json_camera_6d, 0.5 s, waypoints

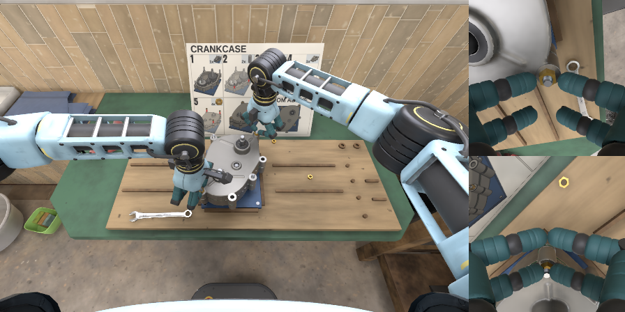R 83 -78 665, 5 52 85, 73 56 -38, 0, tips 19 -7 109, 19 8 109, -19 10 107, -19 -11 108. L -101 87 552, -8 55 83, -29 78 -55, 16, tips 19 16 109, 19 -16 108, -19 -16 109, -19 17 109. Base. Head 0 55. Camera 606, 0 -57 -82
{"right": {"position": [0.083, -0.078, 0.665], "rotation": [0.677, -0.645, 0.354, 0.734, 0.562, -0.381], "gripper": 0.000, "thumb": [0.019, -0.007, 0.109], "index": [0.019, 0.008, 0.109], "middle": [-0.019, 0.010, 0.107], "ring": [-0.019, -0.011, 0.108]}, "left": {"position": [-0.101, 0.087, 0.552], "rotation": [0.953, 0.284, -0.100, -0.291, 0.784, -0.548], "gripper": 0.016, "thumb": [0.019, 0.016, 0.109], "index": [0.019, -0.016, 0.108], "middle": [-0.019, -0.016, 0.109], "ring": [-0.019, 0.017, 0.109]}, "base": [0.000, 0.000, 0.000], "head": [0.000, 0.961]}

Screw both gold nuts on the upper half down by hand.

{"right": {"position": [0.082, -0.076, 0.667], "rotation": [0.688, -0.640, 0.343, 0.723, 0.567, -0.394], "gripper": 0.017, "thumb": [0.019, -0.016, 0.109], "index": [0.019, 0.017, 0.109], "middle": [-0.019, 0.017, 0.109], "ring": [-0.019, -0.017, 0.109]}, "left": {"position": [-0.102, 0.087, 0.553], "rotation": [0.953, 0.285, -0.099, -0.292, 0.784, -0.549], "gripper": 0.017, "thumb": [0.019, 0.016, 0.108], "index": [0.019, -0.016, 0.109], "middle": [-0.019, -0.016, 0.109], "ring": [-0.019, 0.017, 0.109]}, "base": [0.000, 0.000, 0.000], "head": [0.002, 0.961]}
